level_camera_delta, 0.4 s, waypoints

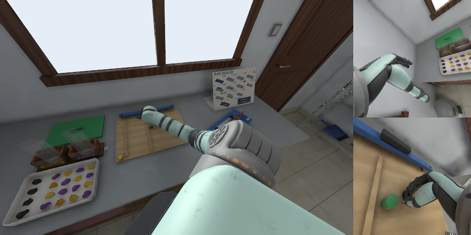R -104 623 547, 1 100 0, 31 0 95, 21, tips 12 21 105, 20 54 106, 5 55 106. L -491 105 -114, 0 100 0, 79 0 -62, 81, tips 13 10 103, 18 -89 104, 3 -90 105. Base. Head -52 44. Camera 1449, 3 72 70, 100 -4 0

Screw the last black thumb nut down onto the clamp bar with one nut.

R500497500500500500484t501508498i499497499m500499499 L500500500500500500500 B500500500
